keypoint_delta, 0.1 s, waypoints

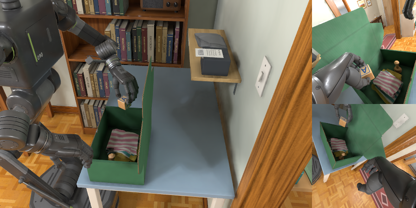R -233 588 463, 0 100 0, 86 0 52, 44, tips 15 17 124, 21 76 125, 4 76 125, -13 77 121, -28 79 110. L -123 631 822, 6 94 -35, -75 27 60, 37, tips 15 -23 124, 20 -75 125, 4 -74 125, -12 -70 122, -28 -71 110. Base. Camera 1623, 1 62 78, 100 -1 0

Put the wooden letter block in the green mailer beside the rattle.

R500500501504499503496499498t500500500i500500500m500499499r500500500l500500500 L497514439512498499492508518t501487497i501509499m500503500r500499500l500499500 B500500500
